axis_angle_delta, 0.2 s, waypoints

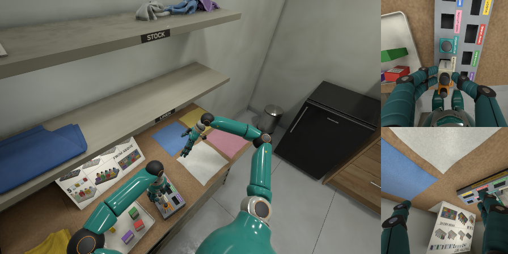R 600 -253 159, 33 41 -85, -79 62 0, 126, tips 0 -75 146, 12 74 147, -12 74 147. L 461 19 109, -1 0 -100, -8 -100 1, 24, tips 0 21 145, 12 -19 147, -12 -20 147. Base. Camera 115 185 949, 50 -51 -70, -68 -74 5

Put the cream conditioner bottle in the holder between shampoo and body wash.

right position: 0.0 0.0 0.0
left position: 0.0 0.1 -0.2; gripper: 1.0; thumb: 0.0 -0.8 -0.3; index: 0.0 0.8 -0.2; middle: 0.0 0.6 -0.2
